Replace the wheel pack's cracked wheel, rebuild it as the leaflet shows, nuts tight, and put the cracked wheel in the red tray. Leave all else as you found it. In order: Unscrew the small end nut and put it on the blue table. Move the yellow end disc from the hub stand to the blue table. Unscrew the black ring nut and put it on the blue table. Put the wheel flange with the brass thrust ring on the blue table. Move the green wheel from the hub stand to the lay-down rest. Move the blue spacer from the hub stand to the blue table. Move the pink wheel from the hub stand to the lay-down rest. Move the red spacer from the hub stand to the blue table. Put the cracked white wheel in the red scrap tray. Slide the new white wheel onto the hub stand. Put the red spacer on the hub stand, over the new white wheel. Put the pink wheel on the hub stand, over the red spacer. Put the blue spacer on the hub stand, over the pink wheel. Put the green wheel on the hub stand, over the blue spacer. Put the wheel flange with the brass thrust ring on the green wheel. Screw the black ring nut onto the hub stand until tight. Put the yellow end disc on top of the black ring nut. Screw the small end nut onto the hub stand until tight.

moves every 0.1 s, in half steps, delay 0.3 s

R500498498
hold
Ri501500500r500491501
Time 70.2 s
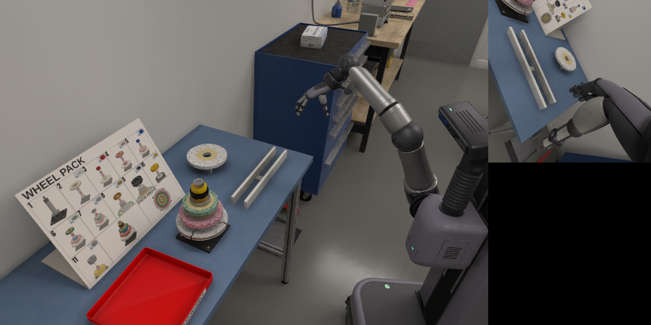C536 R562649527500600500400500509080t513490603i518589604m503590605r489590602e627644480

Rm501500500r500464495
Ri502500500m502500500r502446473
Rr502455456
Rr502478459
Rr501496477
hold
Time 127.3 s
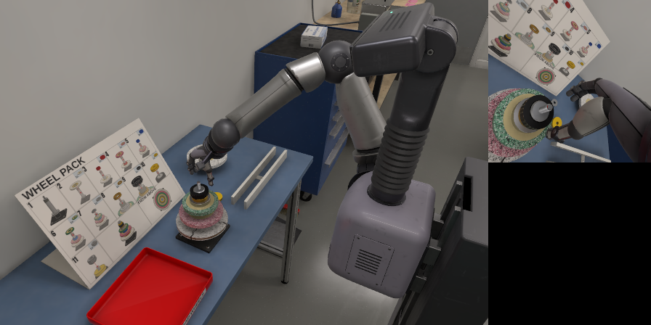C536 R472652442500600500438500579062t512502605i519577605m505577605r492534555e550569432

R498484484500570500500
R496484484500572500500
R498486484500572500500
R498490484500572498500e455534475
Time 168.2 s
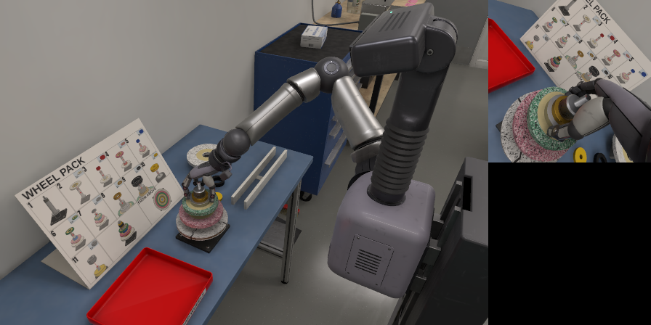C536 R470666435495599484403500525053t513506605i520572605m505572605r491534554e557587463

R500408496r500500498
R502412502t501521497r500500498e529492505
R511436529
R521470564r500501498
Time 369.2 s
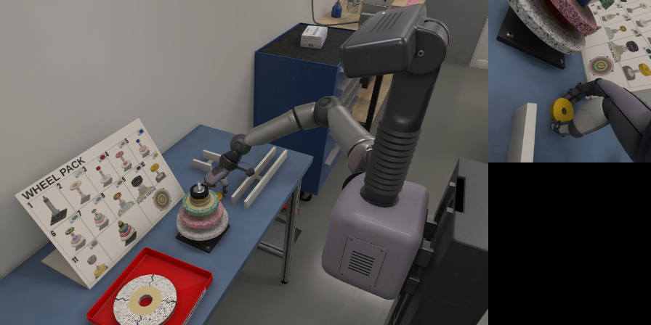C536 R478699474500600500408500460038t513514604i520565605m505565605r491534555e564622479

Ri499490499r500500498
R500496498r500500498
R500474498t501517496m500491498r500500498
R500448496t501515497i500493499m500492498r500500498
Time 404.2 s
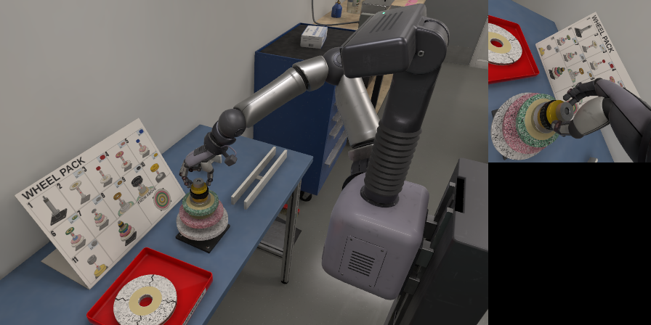C536 R471652435501600500401501484037t512514604i520564605m505564606r492533555e560588465

R500498498498370500500e430576504
R500498496498364500500
R500500496498362500500
R500500496500360500500
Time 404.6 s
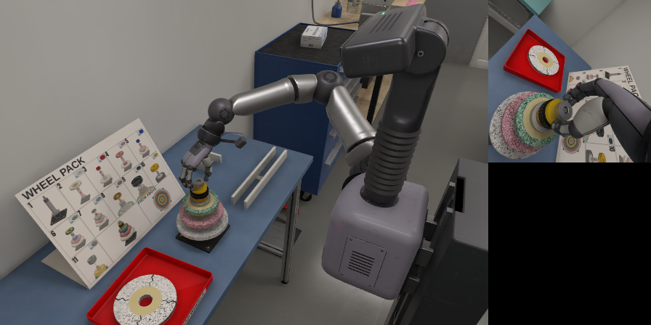C536 R471652436501600501436501423037t512514604i520564605m505564606r492534555e553605472

R502500496500362500500
R501498494500396500500
R502498496500444500500
R502496498502480500500
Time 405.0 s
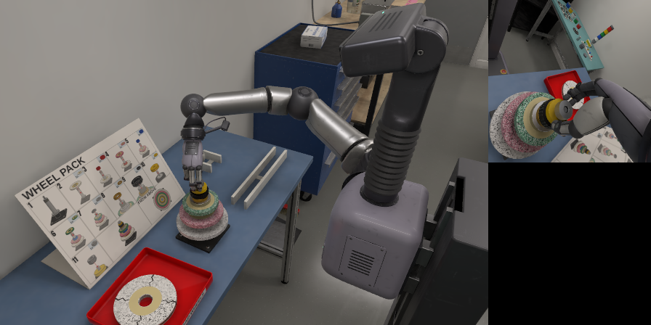C536 R470652436500600500517500401037t512514604i520564605m505564606r492534555e534611462

hold
hold
R500500496502502500500t500502500i500498500m500498500
R500500496502504502500t500510500i500490500m500489500
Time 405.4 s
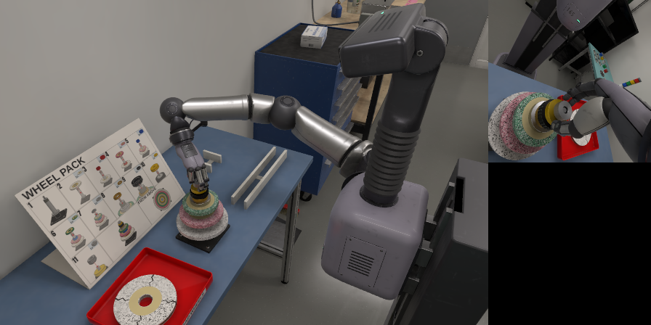C536 R471652435500600499551499414037t512514604i520564605m505564606r492534555e529611457

R500500498502504502500t500512500i500488500m500488500e505506506
R502498498502506500500t500511500i500494500m500494500
R502500498502514500500t501500500m500498499
R502500498500530500500t501511497i499494498m500493497r500500499
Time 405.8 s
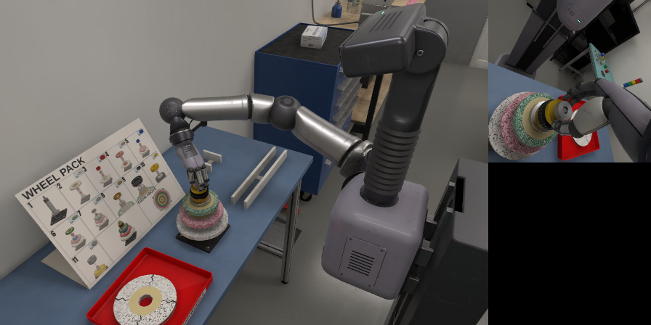C536 R470652435500600500550500413027t512519604i520559606m505558606r492534555e529611457

R502500498500564500500t503522492i498488496m500487494r500500498
R502498500500598500500t504530488i497485495m500485493r500500497
R502498500500620500500
R502498498500628500500t504529489i497484495m499484494r500500498e599476555
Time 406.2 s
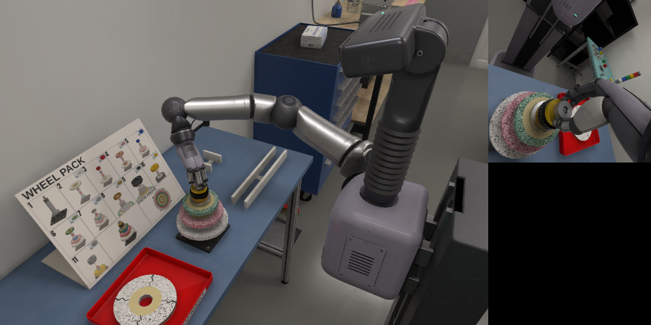C536 R470653435500600501538501408023t512520605i521556606m505556606r492534555e533611461

R502498498500628500500r500500498
R502496498500628502500r500500498
R502498498500624502500
R502498496498620502500t505529488r500500498
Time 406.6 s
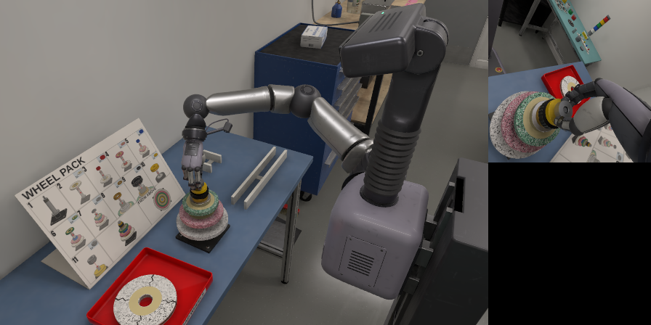C536 R470653435501600502466502406021t511521604i520556605m505555605r492534552e549607471

R502498496498608502500
R502498496500592502500
R502496498500572502500m500485493r500501498
R502496498500554500500
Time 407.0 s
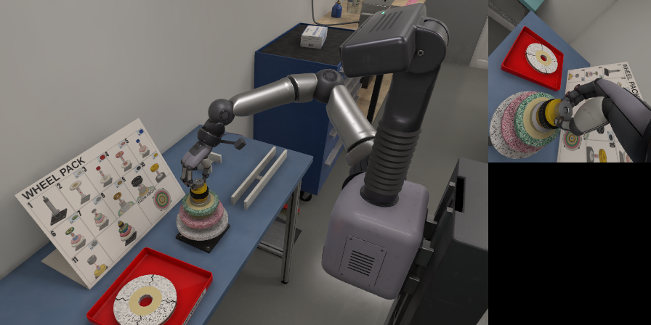C536 R470653435502600500410502456021t511521604i520555605m505555606r492534550e559592468

R502496498500542500500
R502498498502536500500
R502496496502534500500m499484493r500501499e488464451
R502496496502534500500
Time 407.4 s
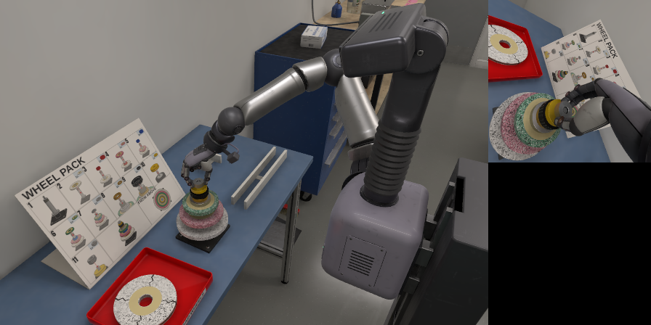C536 R470653436501600499400501498021t511521604i520555606m505555606r492534548e559578457

R500498496502536500500
R500496496502536500500
R500496496502536500500
R500496496502534500500
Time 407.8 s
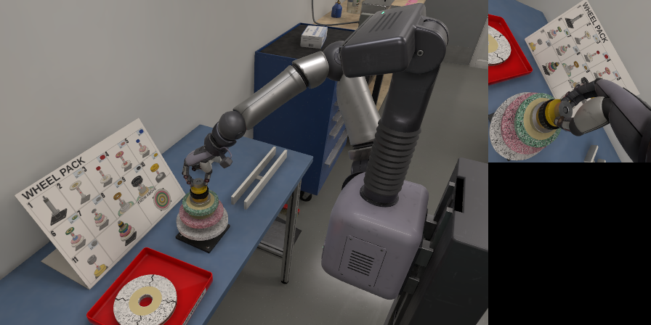C536 R470653436500600499402501519021t511521604i520556606m505555606r492535547e557572447

R500496496502534500500
R500496496500534500500e486490463
R500496496500536500500
R500496496500536500500
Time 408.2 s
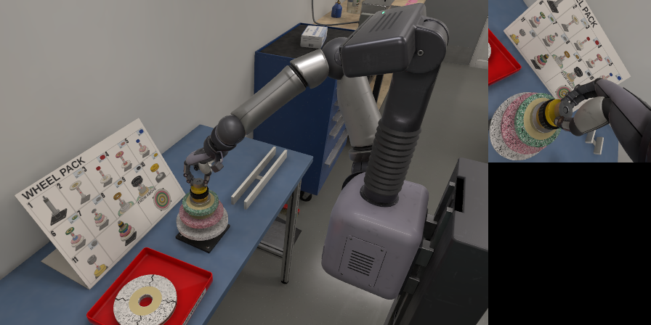C536 R470653435500600499409501541021t511522604i520556606m505555606r492535547e554568438

R500496496502536498500
R500496496502534498500
R500496496502534500500
R500496496500534500500
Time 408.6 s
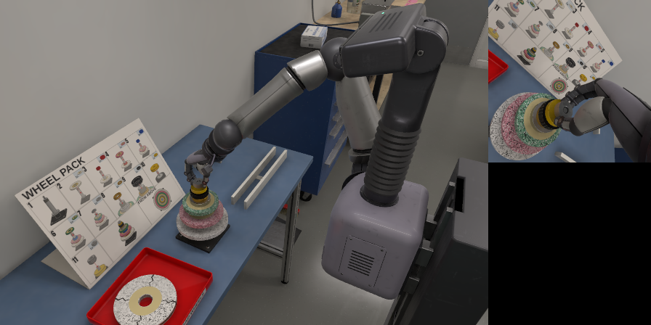C536 R470653436500600499420501560021t511522604i520556606m505555606r492535547e551567432

R500496496500536500500e483502476
R500496496500536500500
R500496496502534500500
R500496496502534500500
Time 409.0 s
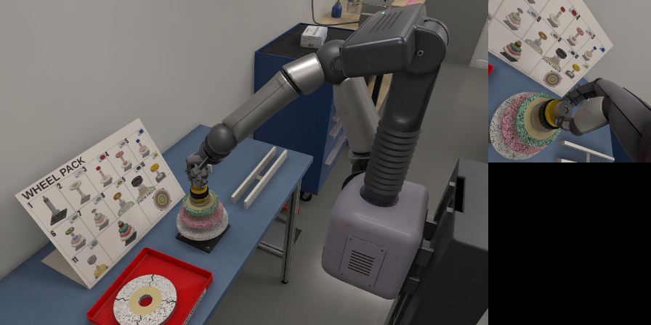C536 R470653436500600499435501576021t511522604i520556606m505555606r492535547e548567426

R500496496500534500500
R500496496500536500500
R500496496500536500500
R500496496500534500500e480510486
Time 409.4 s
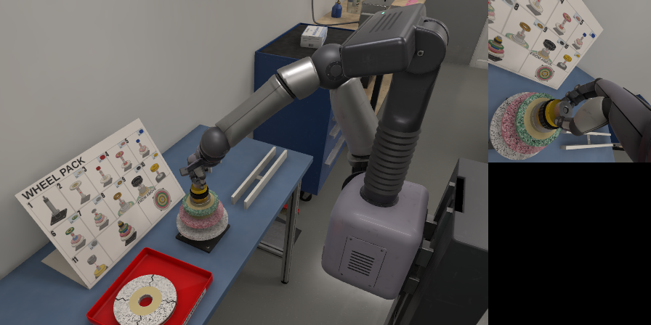C536 R470653436500600499453501588021t511522604i520556606m505555606r492535547e545568422

R500496496500534500500
R502496496500534498500t507529488r500501500
R502496496500536498500
R502496496500536500500
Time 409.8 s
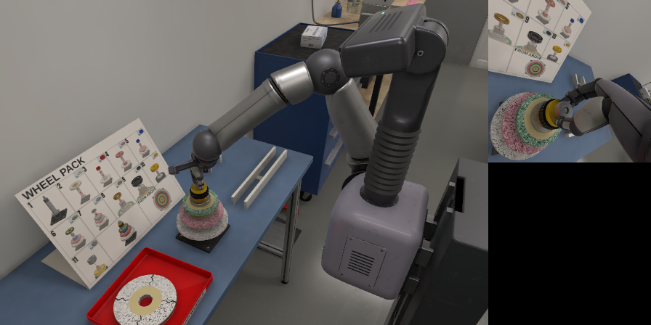C536 R470653435499600499473501596021t510522604i520556606m505555606r492535547e542569419

R502496496500536500500
R502498496500536500500t511529489m499482492
R504498496500536498500e477516497
R504498496500536500500e479518506
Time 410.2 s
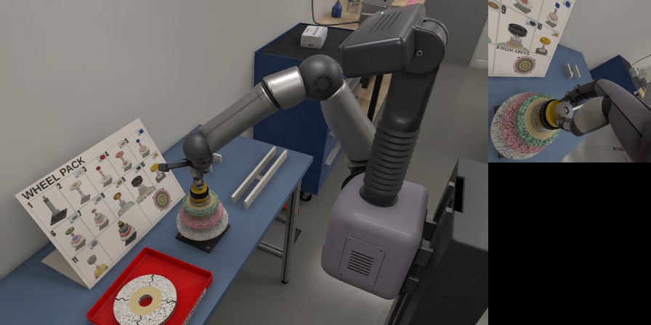C536 R470653435499600499494501600021t508522604i520555606m505556606r492536547e538571416

R504498496500530500500t514529489
R500498496500522500500i497483494m502485493
R498498496500514500500
R496498496500512500500
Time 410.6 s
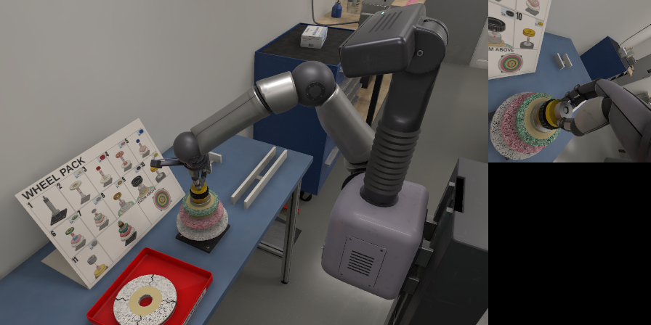C536 R471653435499600499516501599020t509522604i520556606m503554606r492536547e534574416

R496498496500512500500
R494498497500512500500
R494498497500518500500
R494498497500526500500e483516510
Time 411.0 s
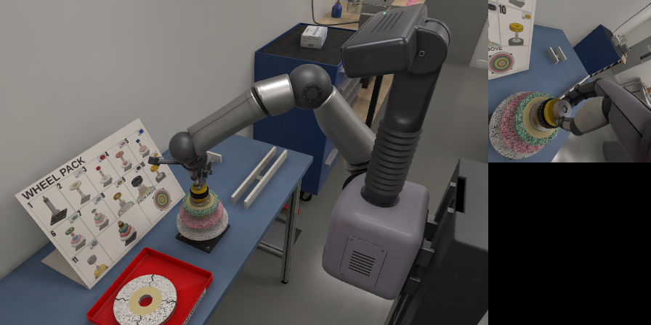C536 R471653435499600499526501597020t510522604i520556606m506554606r492536547e533575415

R494498497500526500500t513529488
R494498497500520500500e488514517
R496498496500516500500
R496498498500514500500
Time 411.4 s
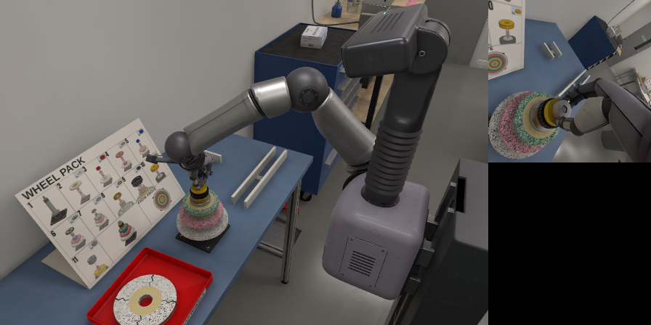C536 R471653435499600499537501593020t509522604i521556606m506554606r492536547e531577416

R496498498500514500500
R494498499500512500500t515529488
hold
R494498499500506502500
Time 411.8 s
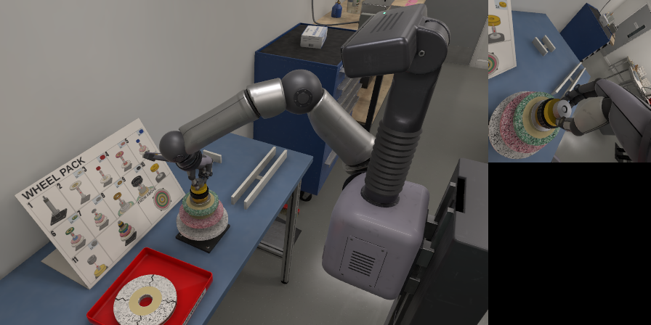C536 R471653435500600499546501589020t509522604i521556606m506554606r492536547e529579417

hold
Rt516529487i497482493
hold
R498500498500500500500
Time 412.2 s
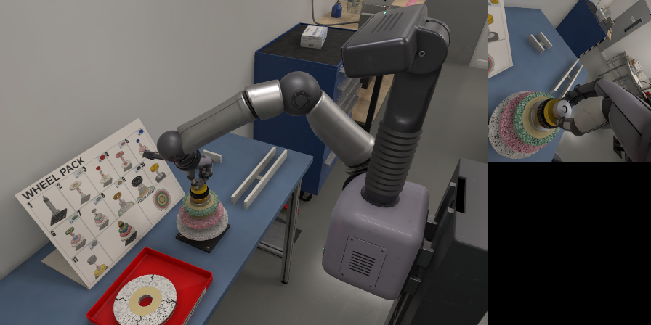C536 R471653435499600499550501587020t509522604i521556606m506554606r492536547e529579417

Rt517530487m498484492
hold
hold
R498500498500500500500t516529487i495481493m499486494
hold
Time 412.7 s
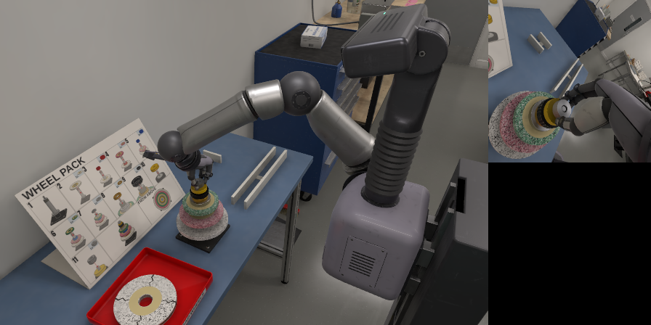C536 R471653435499600500550501587019t510523604i522556606m506554605r492536547e529579417

hold
R496500500m500489495
Rm500496498
hold
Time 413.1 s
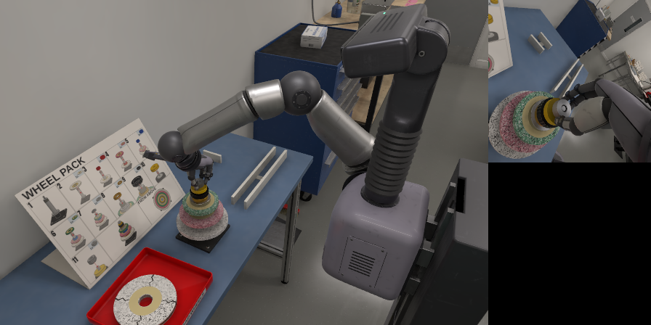C536 R472653435500600499549501587017t513523604i519557606m504549604r492536547e529579417

Rt510527489m500498499
R491498505500500500500t505513496i500490497m500499499
R487496506500496500500t500499500i500499500m500499500
R487496506500482500500t500498500i500501500m500501500
R489498505500462502500t501497500i499502500m500502500
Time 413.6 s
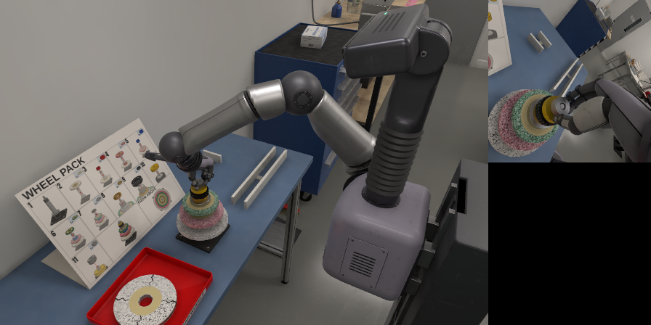C536 R472653434500600499549501587017t515523604i519558606m504548603r492536547e529579417

R489498505500428502500t502497500i500503500m500503500
R489498505500394502500t501492500i500508499m501512500r500499502e559454528
R490498503500370500500t499494500i501507499m501515500r500498505e574452548
R496498498500360500500i501502499m502514500r500498506e580460565
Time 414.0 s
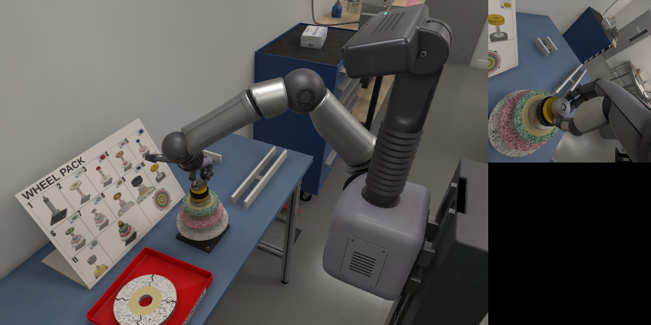C536 R472653435500600499530501595023t514520604i518561606m503551604r492536547e533576417

R502498496500360500500m502507501r500498505
R504498496500360500500t499500500m501500501r500499504e576492602
R502498498500362500500
R502500498498366500500r500500502
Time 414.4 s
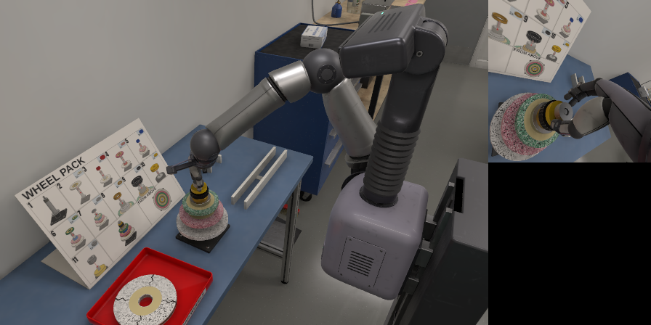C536 R470652435500600499449501586039t514514604i519566605m505567605r492534552e546569428

R500500500498374500500e553582653
R500500500500384502500
R498500502500390502500
R500500502500390500500
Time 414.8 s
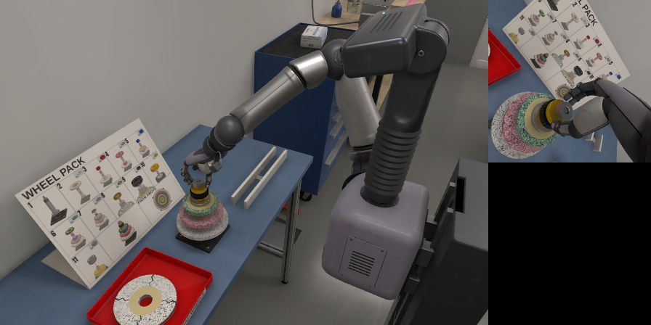C536 R471652435502600499402502519038t513514604i519565605m505564605r492533555e557575451

R500498500500386500500
R500498500500380500500e462602540
R500498498498372500500
R500500498498364500500
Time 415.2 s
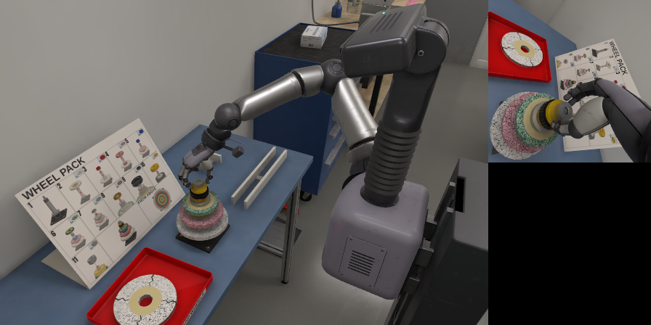C536 R470652435502600501413502451037t513514604i519565605m505564605r492534555e559596470

R500500496498360500500
R499500494498358502500
R501500494500358500500e391528428
R502498496500382500500
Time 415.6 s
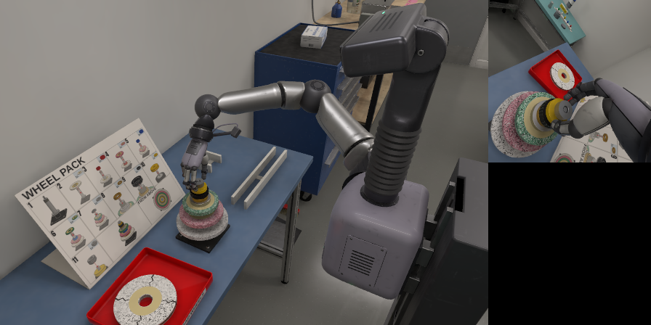C536 R470652436501600501477501403037t513514604i519565605m505564605r492534555e545608469

R502498496502428500500
R502498498502470500500
hold
hold
